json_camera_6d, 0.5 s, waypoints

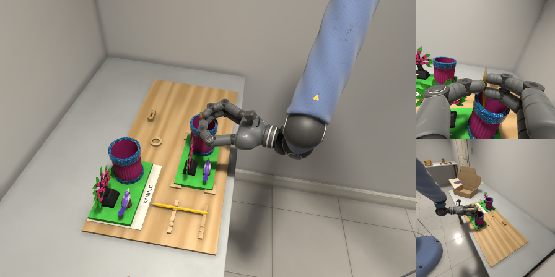R -17 -52 803, -92 -25 31, 38 -78 50, 0, tips 0 -13 159, 15 9 160, -15 9 160. Base. Camera 1469, 7 -68 -72
{"arm": {"position": [-0.017, -0.052, 0.803], "rotation": [-0.115, -0.579, -0.807, 0.377, -0.777, 0.504], "gripper": 0.000, "thumb": [0.000, -0.013, 0.159], "index": [0.015, 0.009, 0.160], "middle": [-0.015, 0.009, 0.160]}, "base": [0.000, 0.000, 0.000]}

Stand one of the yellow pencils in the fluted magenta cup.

{"arm": {"position": [-0.014, -0.043, 0.814], "rotation": [-0.114, -0.579, -0.808, 0.376, -0.778, 0.504], "gripper": 0.000, "thumb": [0.000, -0.011, 0.158], "index": [0.015, 0.006, 0.158], "middle": [-0.015, 0.008, 0.159]}, "base": [0.000, 0.000, 0.000]}
